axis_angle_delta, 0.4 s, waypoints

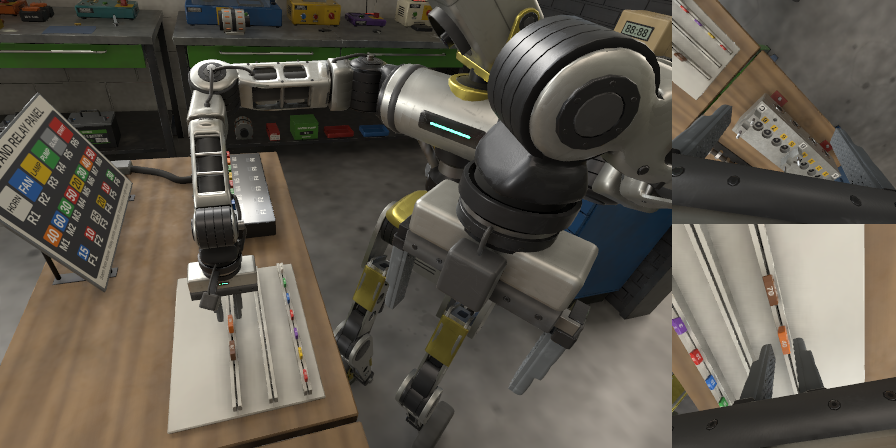R 454 -188 46, 0 0 -100, 83 -55 0, 22. L 464 192 368, 0 0 -100, 0 100 0, 110. Base. Camera 695 229 634, -62 -48 -62, -65 75 8

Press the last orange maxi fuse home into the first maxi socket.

right position: 0.0 -0.1 -2.9; rotation: 0.41 -0.81 -0.42 0.1
left position: 0.0 0.0 0.0
base: 0.0 0.0 0.0
